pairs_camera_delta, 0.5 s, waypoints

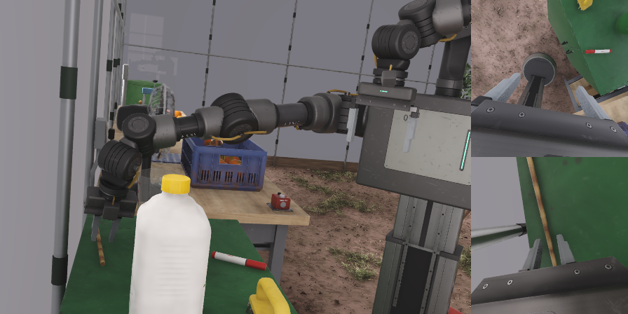R -316 187 1080, -30 87 40, 92 14 37, 30. L 306 -34 973, -12 97 19, -84 -20 51, 110. Camera 460, 12 -97 -19

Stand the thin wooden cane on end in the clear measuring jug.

R: position x=-7 y=+20 z=+3 rotation rx=-0.3 ry=-0.8 rz=+1.0 | L: position x=+1 y=+0 z=+0
